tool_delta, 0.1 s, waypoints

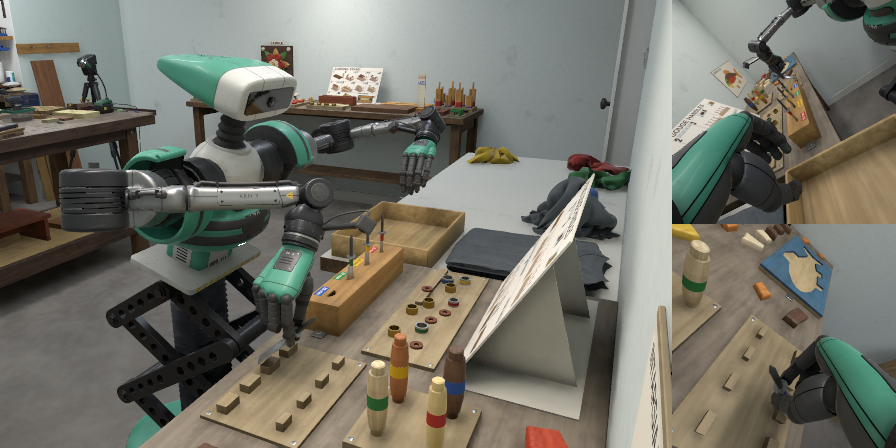R -69 447 788, 1 100 0, -45 0 -89, 0, tips 15 38 124, 16 54 126, 7 44 71, -10 40 63, -21 39 57. L 182 375 1399, -13 94 -32, 35 34 87, 34, tips 15 -22 125, 21 -71 125, 4 -71 126, -12 -72 122, -27 -74 109. Base. Camera 524, 0 32 95, 100 0 0

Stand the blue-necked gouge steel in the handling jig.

R492500490500500500500t500503499i501497499m500500500r500500500l500500500 L500500500500500499499t500500500i500500500m500500500l500499500 B500500500
